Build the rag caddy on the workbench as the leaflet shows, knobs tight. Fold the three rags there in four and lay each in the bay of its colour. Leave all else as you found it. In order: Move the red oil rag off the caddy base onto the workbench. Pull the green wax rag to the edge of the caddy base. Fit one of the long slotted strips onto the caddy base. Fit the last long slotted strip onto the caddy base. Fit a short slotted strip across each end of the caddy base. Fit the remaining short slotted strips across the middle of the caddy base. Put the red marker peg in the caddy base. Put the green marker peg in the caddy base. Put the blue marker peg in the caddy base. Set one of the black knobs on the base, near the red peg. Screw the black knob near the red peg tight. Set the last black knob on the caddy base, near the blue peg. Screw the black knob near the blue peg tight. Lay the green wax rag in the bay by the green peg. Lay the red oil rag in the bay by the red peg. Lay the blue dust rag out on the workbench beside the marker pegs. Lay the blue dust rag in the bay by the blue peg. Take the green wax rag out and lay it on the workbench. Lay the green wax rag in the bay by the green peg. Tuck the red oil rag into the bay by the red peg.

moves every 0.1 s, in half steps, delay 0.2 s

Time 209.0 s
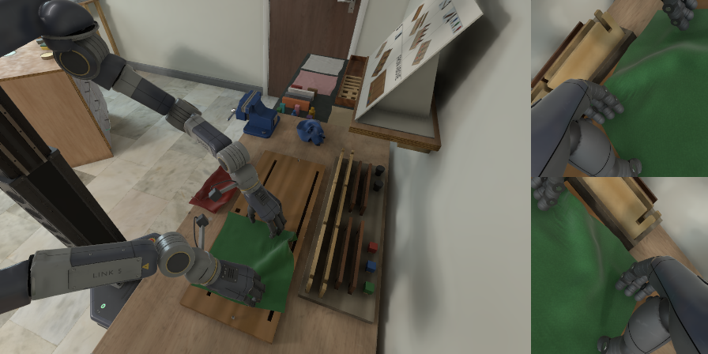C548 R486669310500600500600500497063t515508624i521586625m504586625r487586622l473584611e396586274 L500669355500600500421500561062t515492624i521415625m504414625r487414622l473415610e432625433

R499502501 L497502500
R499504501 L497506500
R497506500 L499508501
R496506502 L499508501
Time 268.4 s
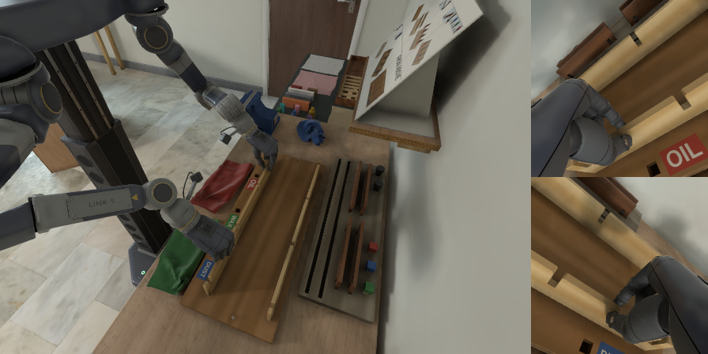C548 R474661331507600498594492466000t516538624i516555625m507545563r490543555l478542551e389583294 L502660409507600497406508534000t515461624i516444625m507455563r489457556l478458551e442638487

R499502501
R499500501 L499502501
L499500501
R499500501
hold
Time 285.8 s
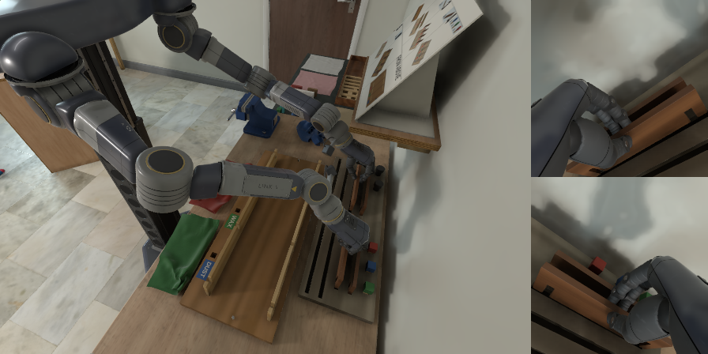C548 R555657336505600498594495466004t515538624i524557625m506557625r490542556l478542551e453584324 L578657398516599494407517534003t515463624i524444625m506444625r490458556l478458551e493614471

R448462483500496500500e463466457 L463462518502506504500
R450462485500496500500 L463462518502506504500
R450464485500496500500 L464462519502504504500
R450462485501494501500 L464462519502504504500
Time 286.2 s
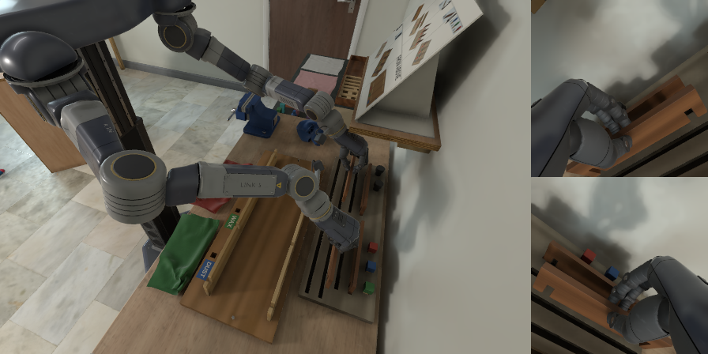C548 R545649332505600498595494468004t515538624i524557625m506557625r490542556l478542551e444577314 L570649401514599495408515537003t515463624i524444625m506444625r490458556l478458551e492615478

R448464483501492501500 L464464519503506505500
R448468483500490500500 L463468518503510505500e503492524
R451476483500482500500 L466476518502520504500
R455486481500472503500e452492473 L470486516500528503500
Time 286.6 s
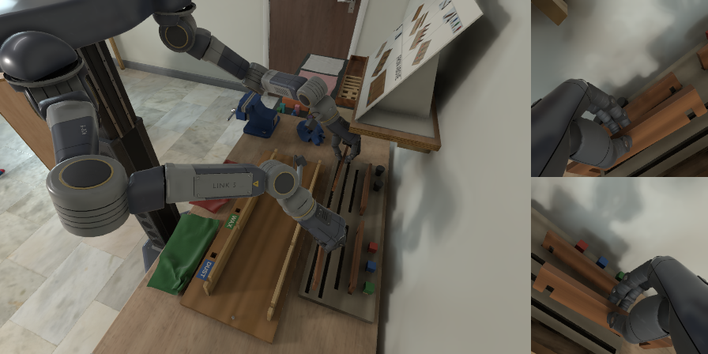C548 R536642329505600499596495472004t515538624i524557625m506557625r490542556l478542551e436573308 L563642405511599496409512540003t515463624i524444625m506444625r490458556l478458551e491616481

R459492480500468503500e453496477 L471492514500530503500
R461496481500468500500e456504480 L472496513503532503500i498510496r500499500
R459498483500468500500e456512483 L474498514503532503500
R461496481500468500500e457520486 L474496514501532501500
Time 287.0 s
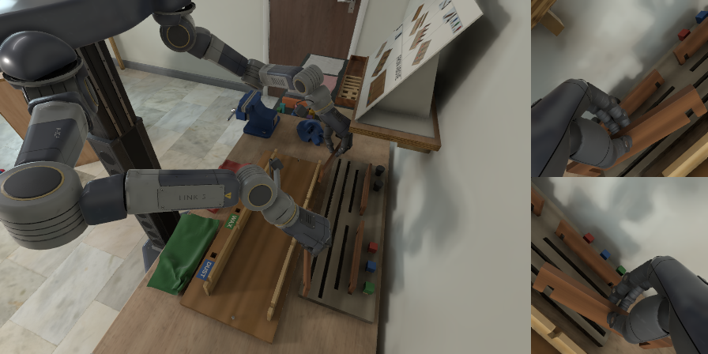C548 R525639324505600499600495493004t515538624i524557625m506557625r490542556l478542551e422571300 L556639408508600495419509558003t515463624i524444625m506444625r490458556l478458551e489615489

R461496481500468500500e460526488 L474494514500532503500
R461496481500468500500i497488495r500501499e467530492 L474496514500532503500
R462496482500468500500e470532495 L474496514501532501500
R462496482500468500500e473532497 L474496514501532501500
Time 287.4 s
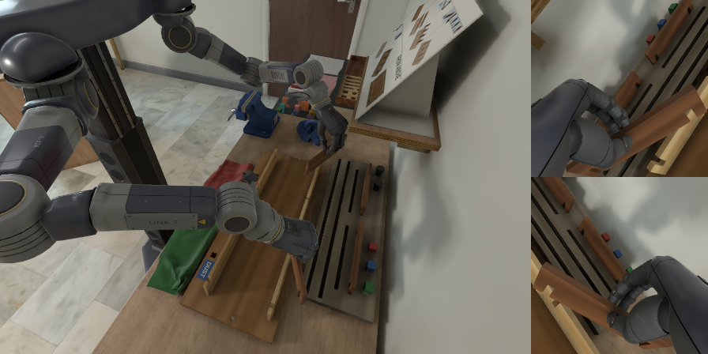C548 R517639320505600501598495517004t515538624i524557625m506557625r490542556l478542551e412576298 L550638411505600495436507577003t515463624i524444625m506444625r490457556l478458551e488615494

R462498482500468500500e474530499 L474496514501532501500
R462500482500468500500e483530501 L475498513501530501500
R465500485500468500500e490524502 L475500513500530503500
R467498486500466500500e496516502 L478500513499532501500
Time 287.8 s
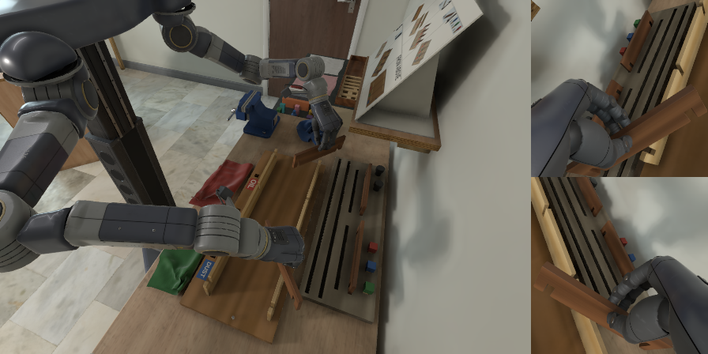C548 R509638316505600502591495540004t515538624i523557625m506557625r490543555l478542551e406583297 L545638414503600495456506590003t515463624i524444625m506444625r490457556l478458551e487615497

R467500486500468500500 L478502513500532500500
R468500485500468500500 L477500511500532500500
R468500485500468500500 L477500511500532500500
R467502486499468501500 L477502511500532500500
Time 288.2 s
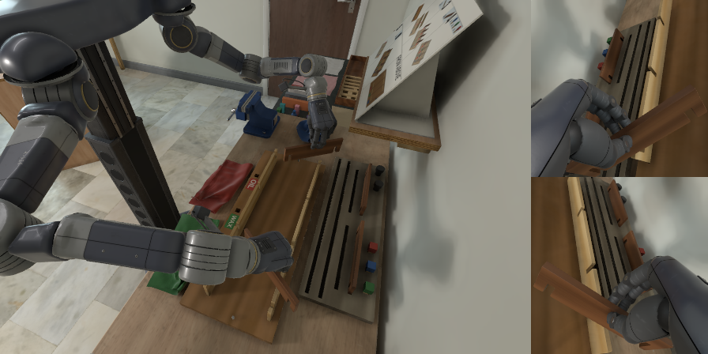C548 R502638312505600503579494561004t515538624i523557625m506557625r490543555l478542551e404586297 L540638416502600494479506598003t515463624i524444625m506444625r490457556l478458551e486615498

R468502488499468501500 L477502511501532501500
R469500486500468500500 L477500511501532501500
R469500486500468500500e513492501 L477500511500530500500
R467502486499468501500 L477502511500530500500
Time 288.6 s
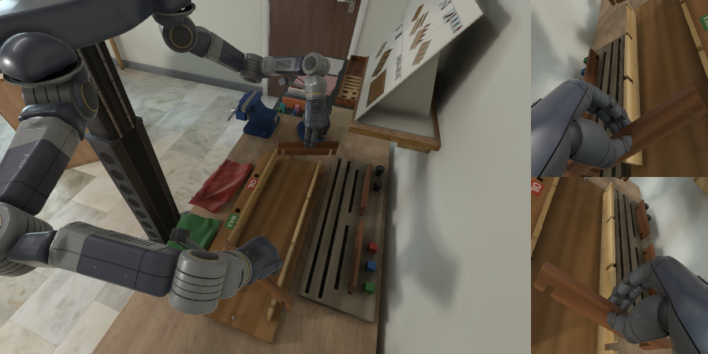C548 R495639309504600504561495579004t515538624i523557625m506557625r490543555l478542551e404588298 L535639418500600495504505600003t515463624i524444625m506444625r490457556l478458551e487614497

R467502486499468501500 L477504514500532500500
R469504486501470501500 L478506513500530500500
R480512493501480501500 L485512508501520501500e505494497
R489518498500490500500 L492518503501510501500e504496498
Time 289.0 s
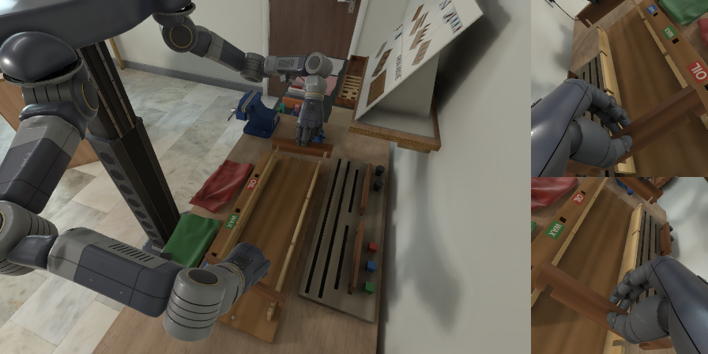C548 R488640305502600505541495591004t515538624i523557625m506557625r490543555l478542551e407587298 L530640421499600495527505596003t515463624i524444625m506444625r490457556l478458551e488613497

R494512500 L495512503500504500500
hold
hold
L499498501
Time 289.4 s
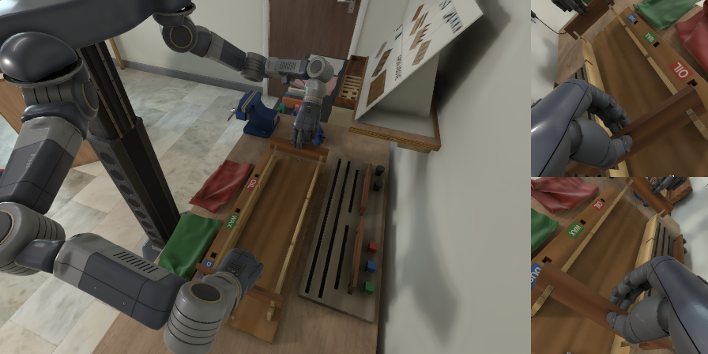C548 R486643304502600505534494594004t515538624i523557625m506557625r490543555l478542551e407588298 L529643421498600495534505594003t515463624i524444625m506444625r490457556l478458551e488613497

hold
Li498511496
hold
R500498503 L500498503
hold
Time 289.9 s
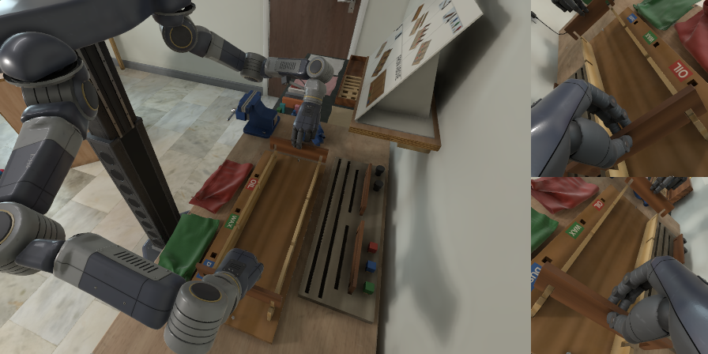C548 R486643305502600505534494594004t515538624i523557625m506557625r490543555l478542551e407588298 L529643421498600495534505594003t515463624i524444625m506444625r490457556l478458551e488613497

R499498501
hold
hold
R497500503 L497500503496500502500
R496502502 L496502504492500503500
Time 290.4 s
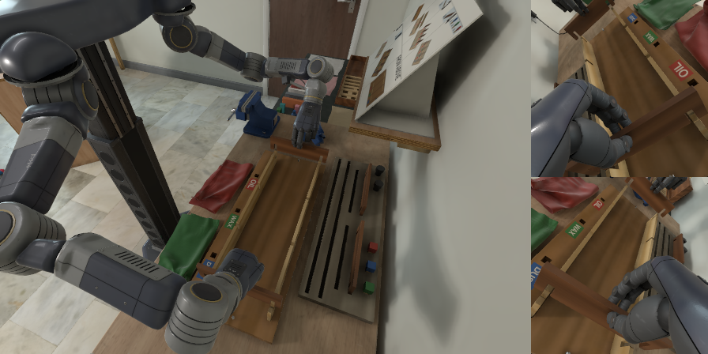C548 R487643304502600505534494594004t515538624i523557625m506557625r490543555l478542551e408588298 L529643421498600495534505594003t515463624i524444625m506444625r490457556l478458551e488613497

L498502506492500503500
R496502502 L498502506493500502500
L496504504493500502500
R497502500499500501500t502519493m500489495
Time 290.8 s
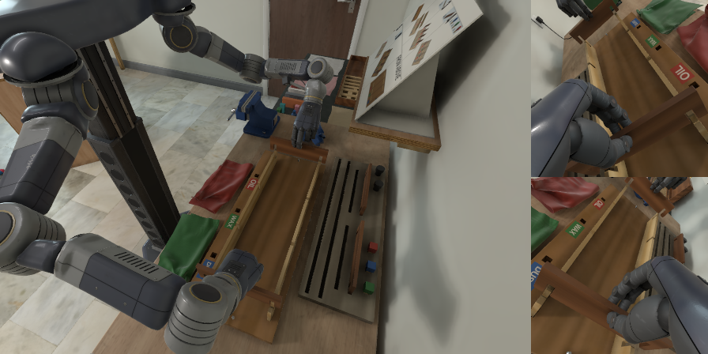C548 R486644304502600505534494594004t515538624i523557625m506557625r490543555l478542551e407589298 L529643422496599490534511593003t515463624i524444625m506444625r490457556l478458551e486615498

L499500501
R499500501 L499500501
hold
hold
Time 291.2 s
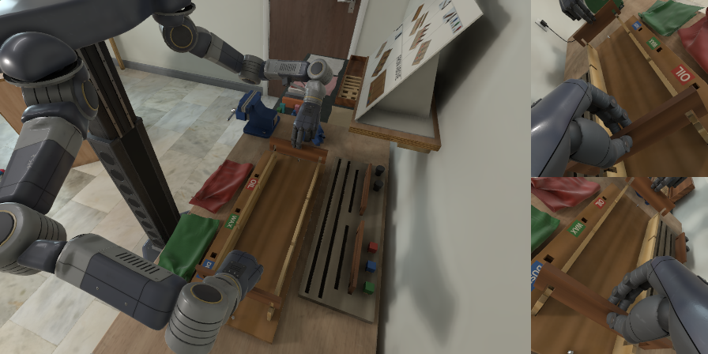C548 R486644304501600505534495594004t515537624i523556625m507556625r490543555l478542551e408589298 L529644422495599488534513593003t515463624i524444625m506444625r490457556l478458551e486616498

hold
hold
Lt503481493i497511495
L496498502
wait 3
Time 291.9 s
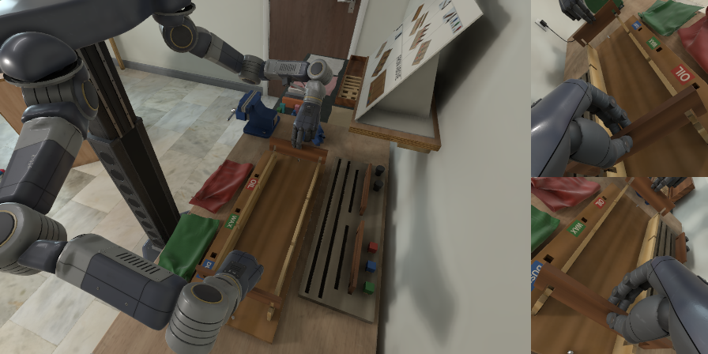C548 R486644304501600505534495594004t515537624i523556625m507556625r490543555l478542551e408589298 L529644422496599488534513593003t515464624i523445625m506445625r490457556l478458551e485616498

L499500501
R497500503 L499502501
R497504503 L499504501
R499506501 L497506503
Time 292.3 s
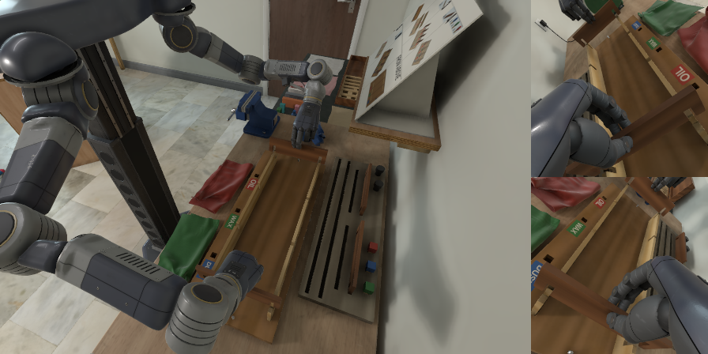C548 R486644304501600505534495594004t515537624i523556625m507556625r490543555l478542551e408589298 L529644422496599488534513593003t515464624i523445625m506445625r490457556l478458551e485616498

R499506501t503520492i498489496m499490495 L497508503
R497506503 L499508501
R497508503 L499506501
R499508501 L497506500t502479492i498510496
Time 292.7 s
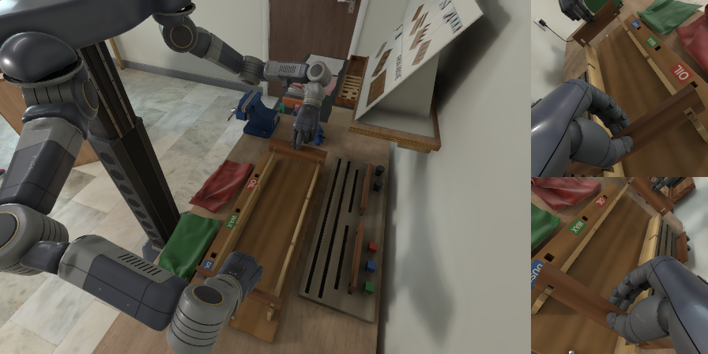C548 R486646304501600505534495594004t515537624i523556625m506556625r490543555l478542551e408590299 L529646422495599488534513593003t515464624i523445625m506445625r490457556l478458551e485617497

R499506501 L499508501
R497506503 L499508501
R497506503 L497506503
R497506500 L497506503
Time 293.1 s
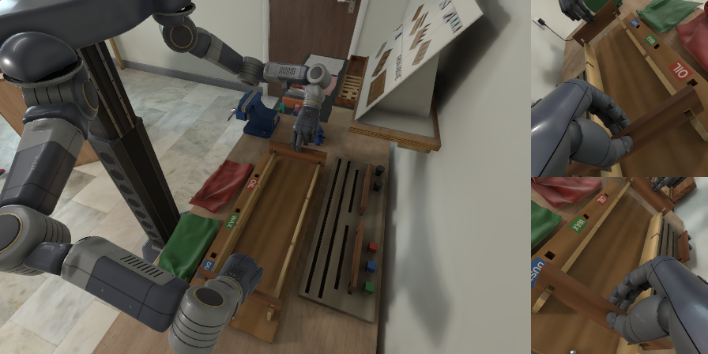C548 R486648304501600505534495594004t515538624i523556625m506556625r490543555l478542551e408591299 L529648422495599488534513593003t515463624i522445625m506445625r490457556l478458551e484617497

R497508500 L499508501
R497508503 L497508500
R497506503 L497506500
R499502501 L497504503
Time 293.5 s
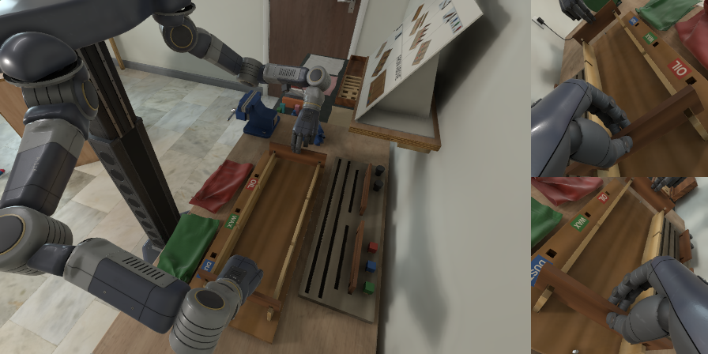C548 R486650304501600505534495594004t515538624i523556625m506556625r490543555l478542551e408592299 L529650422496599488534513593003t515463624i522445625m506445625r490457556l478458551e484618497

R499500501e506494500 L497502503
hold
hold
hold
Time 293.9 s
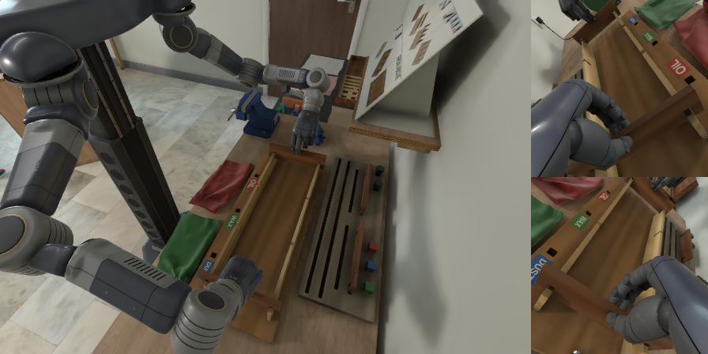C548 R486651304501600505534495594004t515538624i523556625m506556625r490543555l478542551e408592299 L528651422496599488534513593003t515463624i522445625m506445625r490457556l478458551e484618497

R499500501 L499500501
L500500500
R499504501 L500504500
R499506501 L499506501
R497508503 L497508503
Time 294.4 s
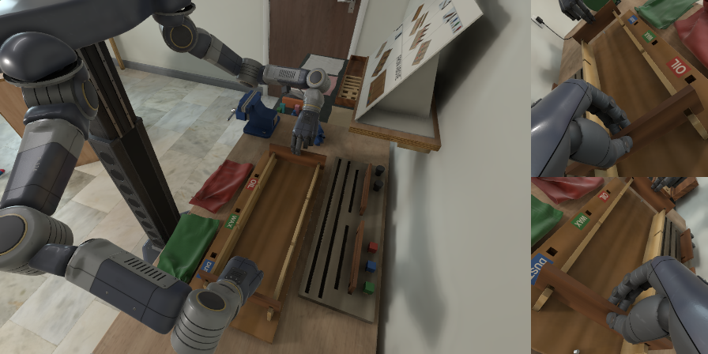C548 R486652304501600505534495594004t515538624i523556625m506556625r490543555l478542551e408592299 L529651422496599488534513593003t515463624i522445625m506445625r490457556l478458551e484619497

R497508503 L499508501
R497508500 L499510501
R499508501 L499512501
R500498503 L499498501
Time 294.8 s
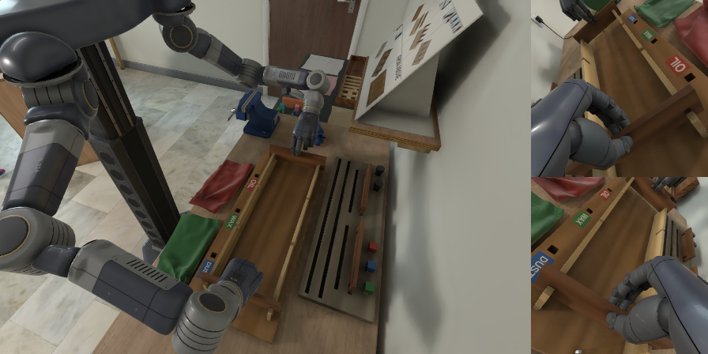C548 R486654304501600505534495594004t515538624i523556625m506556625r490543555l478542551e409593300 L529653422496599487534513593003t515463624i522445625m506445624r490457556l478458551e483619496

R501494501
hold
hold
L497500503
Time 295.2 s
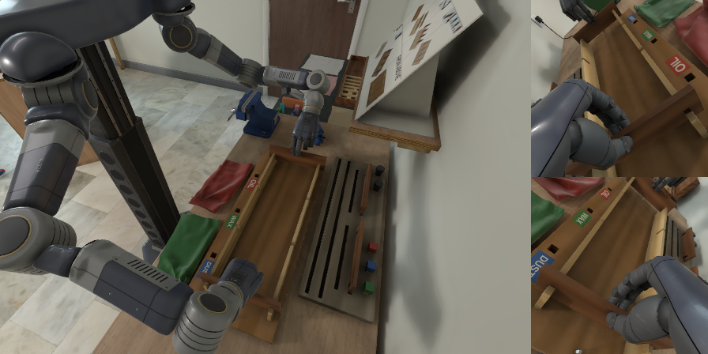C548 R486653304501600505534495594004t515538624i523556625m506556624r490543555l478542551e409593300 L529653422495599488534513593003t515463624i522445625m506445625r490457556l478458551e483619496

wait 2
L499498501
L499496501
L499496501501500499500
L497494500504502498500
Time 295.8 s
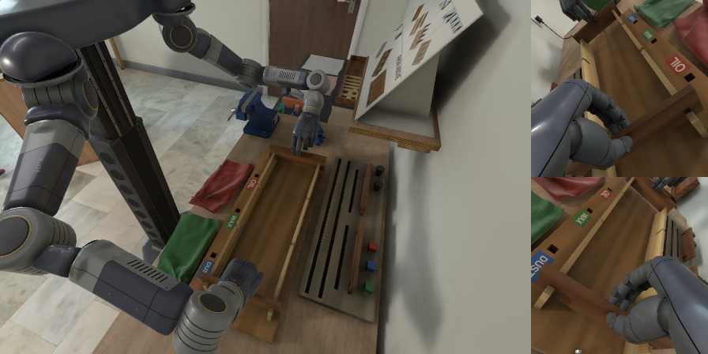C548 R486653304501600505534495594004t515538624i523556625m506556624r490543555l478542551e409593300 L529652422495599488534513593003t515463624i522445625m506445625r490457556l478458551e483619496

L497496500504504498500t501480492i499510496m500508496
L497498500504504498500
L499500501505504497500
L499498501505502497500
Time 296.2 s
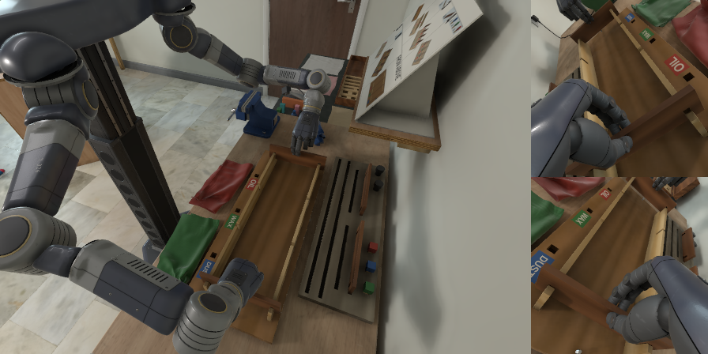C548 R486653304501600505534495594004t515538624i523556625m506556624r490543555l478542551e409593300 L529652422496599490536510593003t515463624i523445625m506445625r490457556l478458551e485618496

L497498500
hold
hold
hold
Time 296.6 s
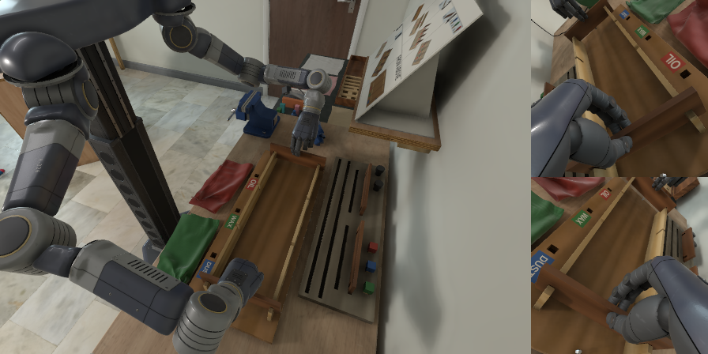C548 R486653304501600505534495594004t515538624i523556625m506556624r490543555l478542551e409593300 L529652422498600494537507593003t515463624i523445625m507445625r490457556l478458551e485617496

hold
L499498501500496500500
L497498503500494500500
L497498503500496500500
L499498501500498500500
